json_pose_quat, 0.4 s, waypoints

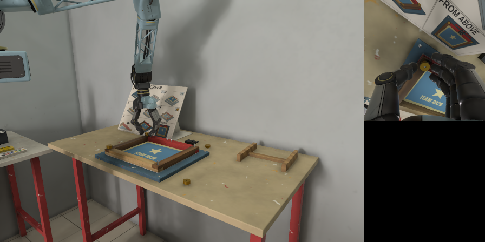R 643 234 68, 2 -3 -100, 78 -62 4, 31, tips 0 -28 175, 30 26 178, 0 27 178, -30 26 178. Camera 168 -948 433, 48 84 -25, 86 -50 -2
{"arm": {"position": [0.643, 0.234, 0.068], "rotation": [0.020, 0.901, 0.434, 0.003], "gripper": 0.031, "thumb": [0.000, -0.028, 0.175], "index": [0.030, 0.026, 0.178], "middle": [0.000, 0.027, 0.178], "ring": [-0.030, 0.026, 0.178]}}

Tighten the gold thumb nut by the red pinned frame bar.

{"arm": {"position": [0.643, 0.232, 0.067], "rotation": [0.013, 0.696, 0.718, 0.006]}}
